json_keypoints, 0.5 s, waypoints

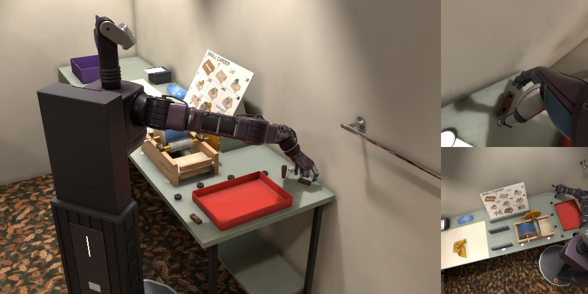R 471 -576 35, 17 -3 -99, -20 -98 -1, 63, tips 13 0 105, 20 76 105, 5 77 105, -8 34 55, -18 32 50. Base. Camera -1073 -824 963, 82 33 -47, 37 -93 1
{"arm": {"points": [450.9, -572.1, 153.3, 479.2, -534.6, 35.3, 462.8, -616.4, 34.9], "thumb": [12.6, 0.3, 104.9], "index": [20.2, 76.3, 105.4], "middle": [5.2, 76.5, 105.3], "ring": [-8.2, 34.0, 55.2], "little": [-18.0, 32.4, 49.5]}, "base": [0.0, 0.0, 0.000]}

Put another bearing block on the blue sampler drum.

{"arm": {"points": [450.7, -572.4, 132.6, 477.6, -542.0, 14.5, 463.8, -610.0, 14.2], "thumb": [12.7, 5.3, 104.9], "index": [20.2, 66.5, 105.4], "middle": [5.2, 66.8, 105.3], "ring": [-8.2, 34.3, 55.3], "little": [-17.8, 32.4, 49.3]}, "base": [0.1, 0.0, 0.000]}
